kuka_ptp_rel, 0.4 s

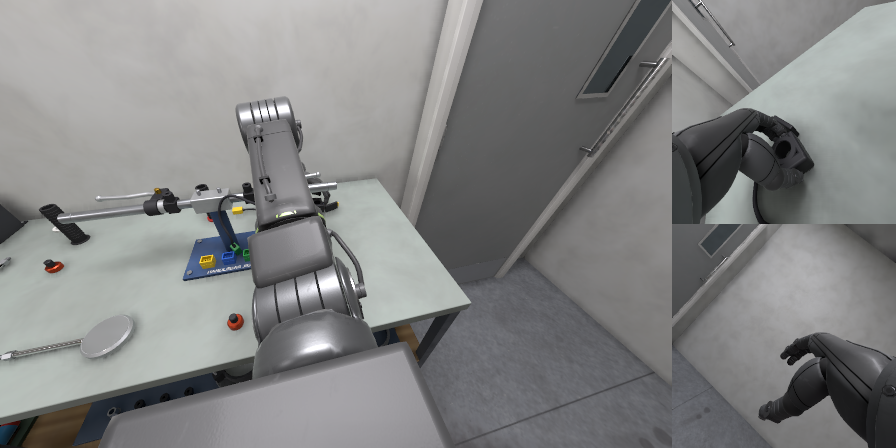R joints 83 94 -87 135 21 -28 71, 492 -287 160, 62 17 -77, 74 20 64, 65, tips 13 0 105, 20 78 105, 5 78 105, -8 34 55, -18 33 50. L joints 11 114 -97 59 -147 -70 -106, 145 712 25, -1 -17 -99, -100 3 1, 40, tips 13 -13 104, 20 -65 105, 5 -66 105, -8 -34 49, -18 -34 45. Torso joints 651. Base. Head 77 40. Camera 70 84 470, 17 74 -65, 97 -23 0

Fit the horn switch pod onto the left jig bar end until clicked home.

R: GRIP(65.1)
L: PTP_REL {A1 -1.09, A2 2.89, A3 1.34, A4 0.77, A5 -0.55, A6 -1.62, A7 1.58}
L: GRIP(24.6)
L: SET_thumb({thumb_x 0.9, thumb_y -2.4, thumb_z -0.1})
L: SET_index({index_x -0.1, index_y 1.0, index_z 0.0})
L: SET_middle({middle_x -0.9, middle_y 1.0, middle_z 0.0})
L: SET_ring({ring_x -0.9, ring_y -1.7, ring_z -1.8})
L: SET_little({little_x -0.4, little_y -1.4, little_z -1.6})
